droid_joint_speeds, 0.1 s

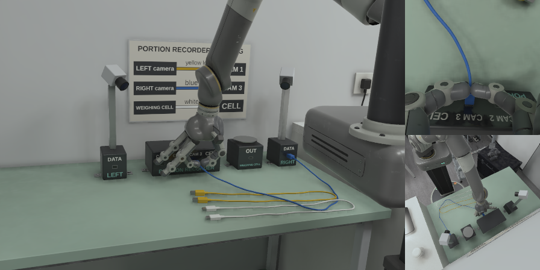R joints -30 51 -4 99 -1 21 -82, 611 275 837, 20 7 -98, -21 98 3, 0, tips 0 -15 158, 30 116 164, 0 7 160, -30 120 161. Torso joints 828. Camera -496 476 1225, 95 -18 -25, -17 -98 4

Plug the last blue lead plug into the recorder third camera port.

[-0.05, 0.03, -0.04, -0.05, -0.02, 0.02, 0.02, 1.00, 0.000, -0.014, 0.004, 0.000, 0.000, 0.000, 0.000, 0.000, 0.000, 0.000, 0.000, 0.000, 0.000]
